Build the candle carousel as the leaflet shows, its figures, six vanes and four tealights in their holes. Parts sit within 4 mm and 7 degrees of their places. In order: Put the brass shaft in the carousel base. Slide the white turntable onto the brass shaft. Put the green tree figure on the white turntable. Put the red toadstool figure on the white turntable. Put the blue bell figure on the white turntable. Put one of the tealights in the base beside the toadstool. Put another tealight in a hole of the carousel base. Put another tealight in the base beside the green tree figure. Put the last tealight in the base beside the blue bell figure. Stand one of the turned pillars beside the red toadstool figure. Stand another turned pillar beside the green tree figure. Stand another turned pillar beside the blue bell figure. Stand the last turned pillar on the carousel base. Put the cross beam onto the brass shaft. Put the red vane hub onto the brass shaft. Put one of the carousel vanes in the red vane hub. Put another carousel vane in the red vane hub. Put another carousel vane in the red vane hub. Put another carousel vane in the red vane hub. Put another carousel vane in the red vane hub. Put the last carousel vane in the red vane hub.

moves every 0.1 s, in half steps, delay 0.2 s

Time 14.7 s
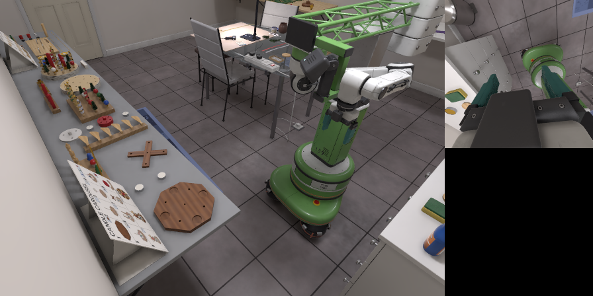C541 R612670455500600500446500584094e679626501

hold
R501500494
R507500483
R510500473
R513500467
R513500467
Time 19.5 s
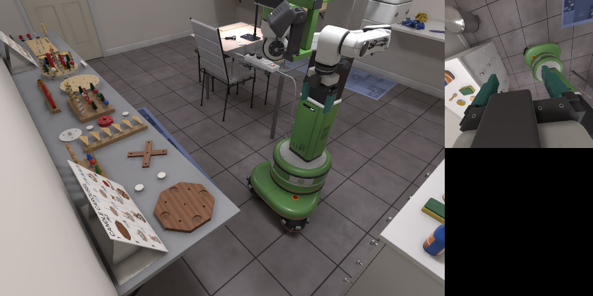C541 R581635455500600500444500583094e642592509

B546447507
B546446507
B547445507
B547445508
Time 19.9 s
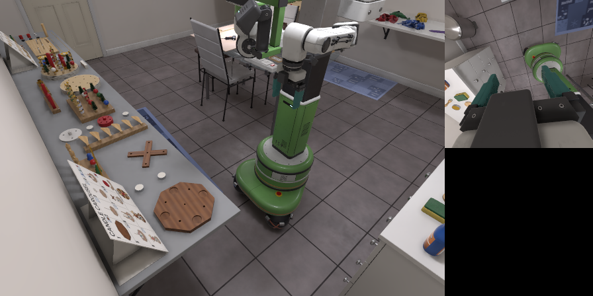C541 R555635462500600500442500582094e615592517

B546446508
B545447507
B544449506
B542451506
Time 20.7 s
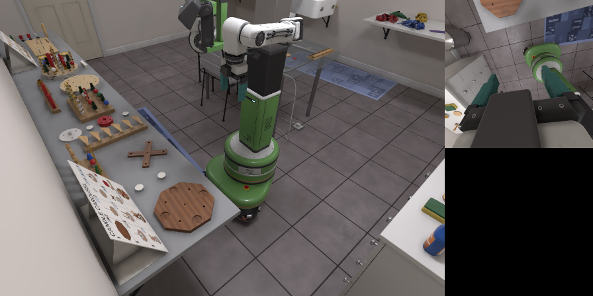C541 R506635474499600500438499579094e560591531

B526468505
B523472504
B520477503
B516482502
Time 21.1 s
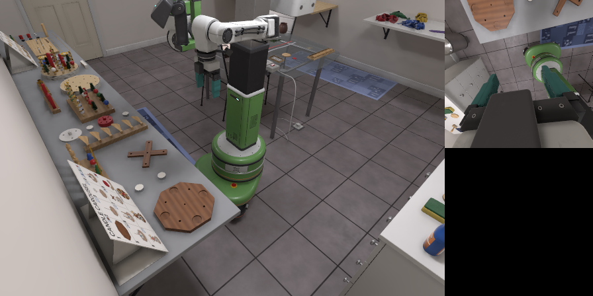C541 R485634478500600500438500578094e539591535

R496502498 B511487502
B507492501
hold
hold
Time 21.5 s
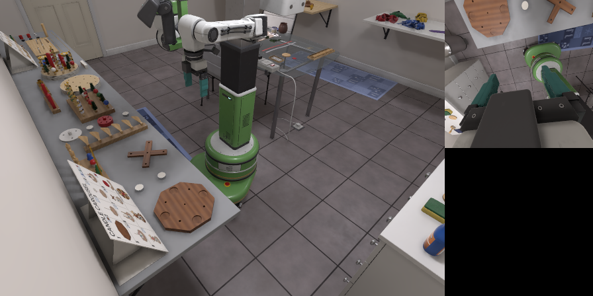C541 R473635480500600500437500578094e529591537

hold
hold
hold
hold
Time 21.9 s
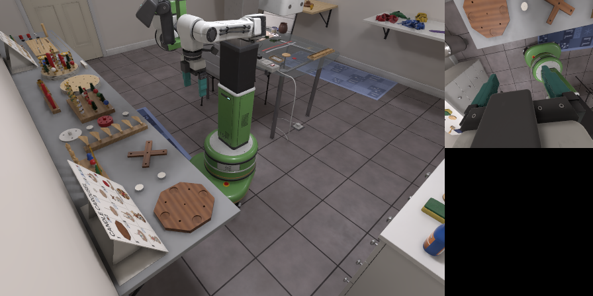C541 R472635481500600500437500578094e528591538

R496502502
hold
hold
hold
hold
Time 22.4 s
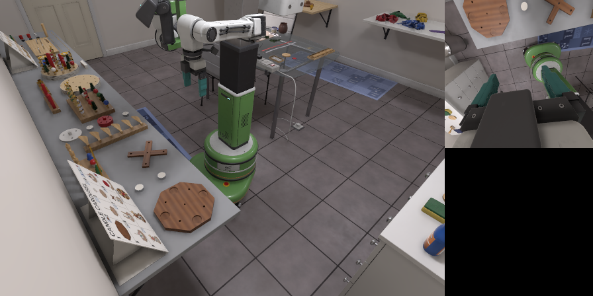C541 R472635481500600500437500578094e528591538

R489508495500500500460
R481516488500500500460
R466532477500500500460
R455548466
R440566453e486530431
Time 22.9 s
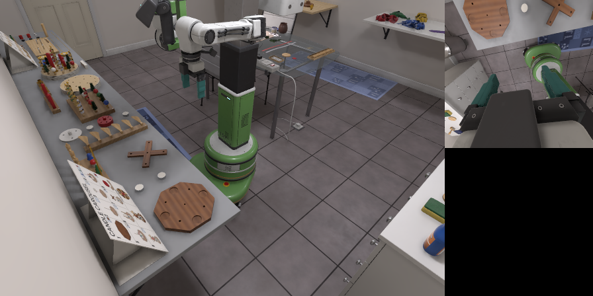C541 R470637479500600500437500578094e528591536

R431580444498502500460
R422588441498504500460
R419590443498506502462
R415590444496510502500
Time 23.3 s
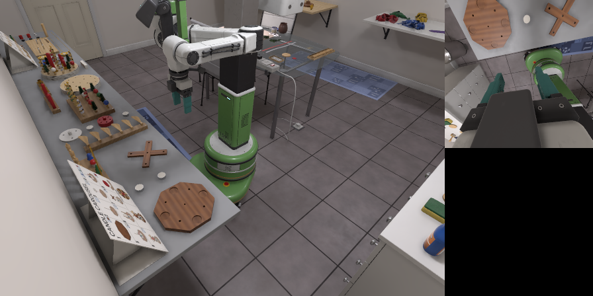C541 R458651469500600500438500578064e524597519

R413590446496514504500e462558433
R407588450495516507500e454556438
R403584455495518507500e451556442
R396578459495520507500e443556443
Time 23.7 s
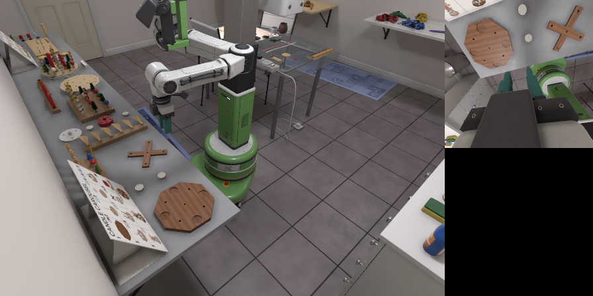C541 R441670457497600499444500583030e514609499

R388572464495522509500e439554447
R381558473495524511500e435548452
R376546481495524511500e436540456
R371530492495524511500
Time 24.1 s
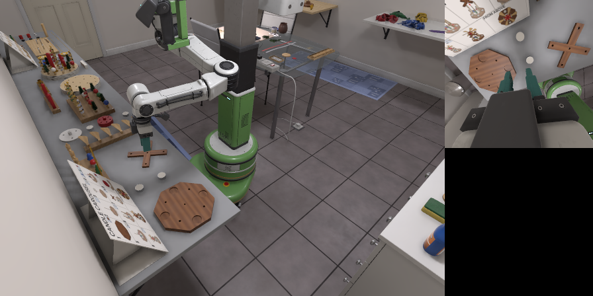C541 R419685449491600497457499590030e499620484

R369514500495524511500
R370492510495522509500
R373476522497520508500e428494464
R386462526499514506500
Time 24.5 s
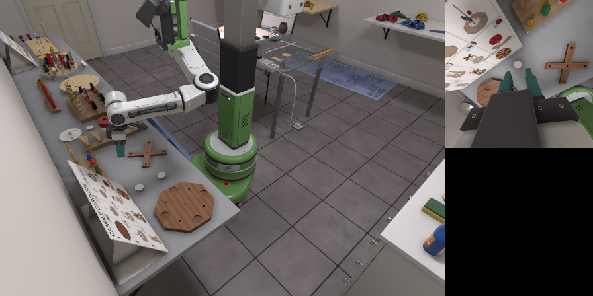C541 R392690448484599496474500597030e481627473

R402460529498508504500
R424468525498504502500
R444482519
R465496511
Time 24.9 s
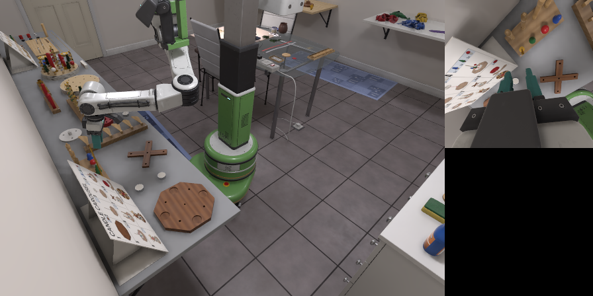C541 R370682454480598496483500598030e463625465

R480506506
R490510503
R494512501
hold
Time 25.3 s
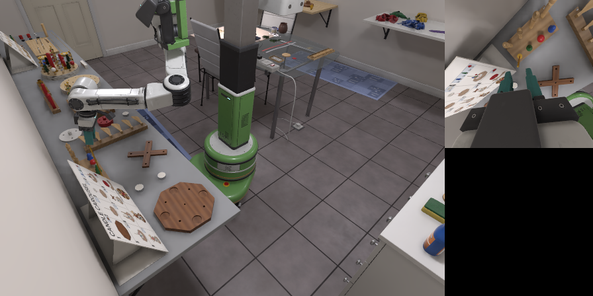C541 R364681456480598496483500599030e455624463

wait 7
R496504500
R494506501
R492506501
hold
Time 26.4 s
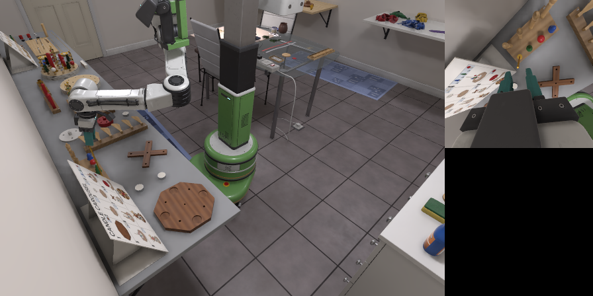C541 R364681456480598496483500599030e455625463

hold
R496506500
R496512498
R494520499502500500500
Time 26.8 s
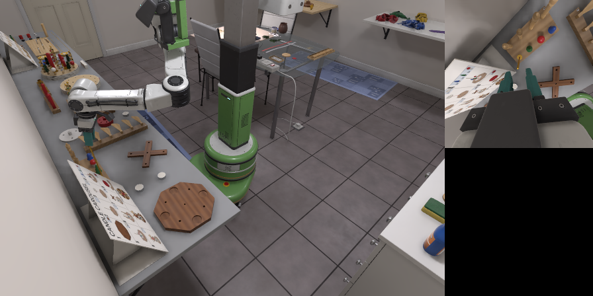C541 R363682456480598496483500599030e454625463

R490536497e514510505
R488550497
R486562497
R484566497
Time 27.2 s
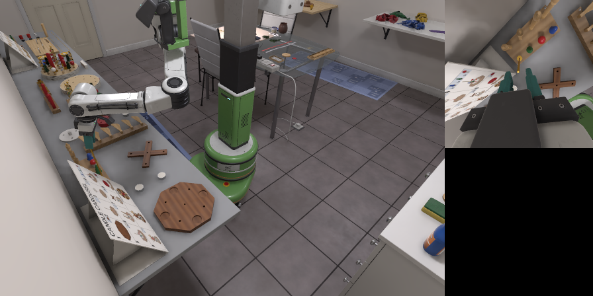C541 R362687455480598497483500599030e454627463

R486560499
R490546499500500498470
R492530499
R494516499
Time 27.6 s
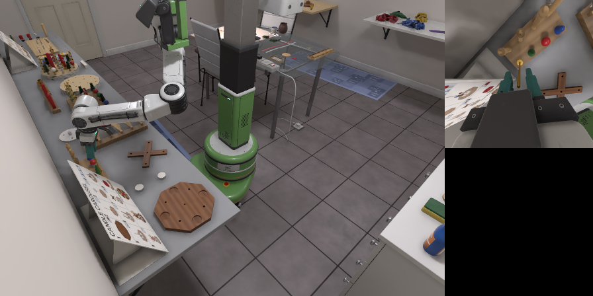C541 R360699455480598497483499599030e451634464

R496508500
hold
hold
hold
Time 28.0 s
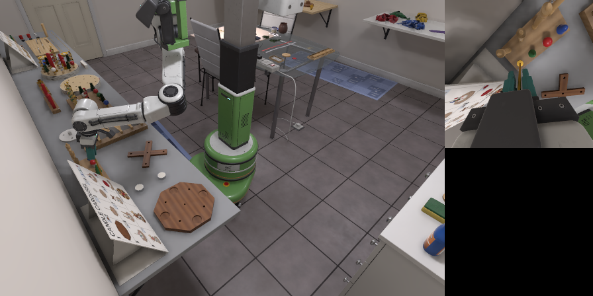C541 R359702455480598497483499599012e450635465

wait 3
R496500500
R496496500
R498488500
R500482502
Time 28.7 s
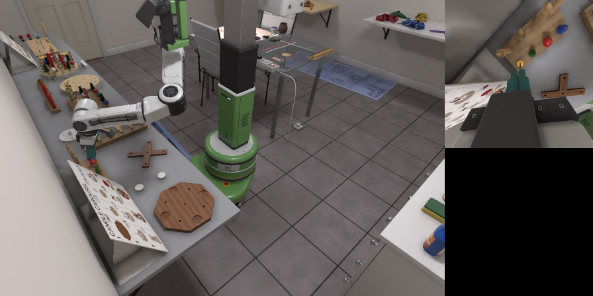C541 R359702455480598497483500599005e450635465

R509478505500498500500e536482501
R521476508500494500500e549480504
R545476510500488500500e571486512
R569480512500484500500e594486520
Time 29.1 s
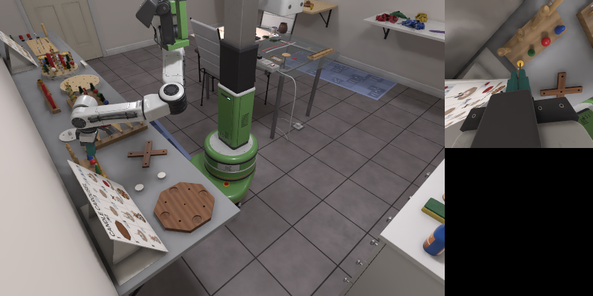C541 R360698455480598497483500598005e451633464

R595482503500478500500
R610484494502476500500
R619486481502474498500
R622488469500476498500
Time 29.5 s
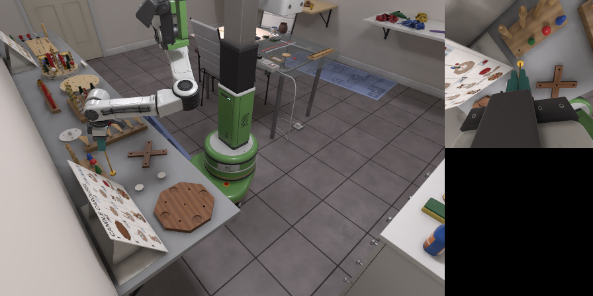C541 R375692457480598494471500596005e466630467

R618492455500478498500e614482566
R616494447500480500500e601480567
R613496441500480500500e586486566
R615496437500482498500e574490564
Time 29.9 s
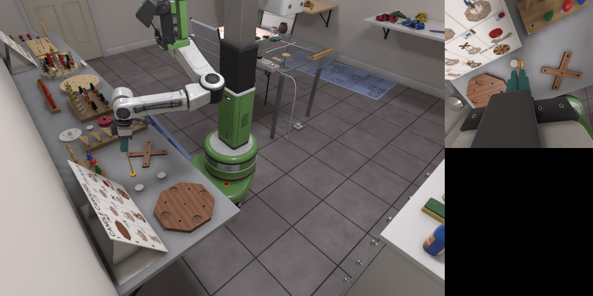C541 R398689452481598491456500590005e488628478

R613500436500484498500e564490558
R611504438500486500500e553492553
R611508440500490500500
R609510444500494498500
